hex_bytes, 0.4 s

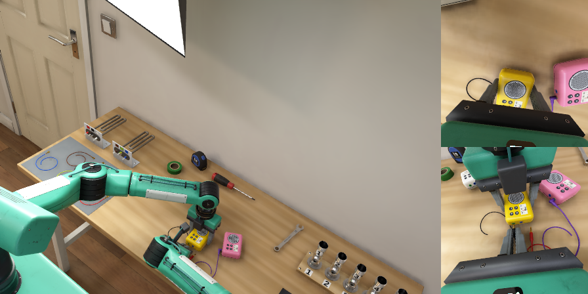R 23 1184 814, 36 71 60, 86 0 -52, 6. L 80 1195 877, -3 100 -4, 86 0 -52, 64. Camera 1213, 8 66 75, 99 -13 0

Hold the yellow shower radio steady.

8A68028A6800800800FFF8017FC7FF800800800819
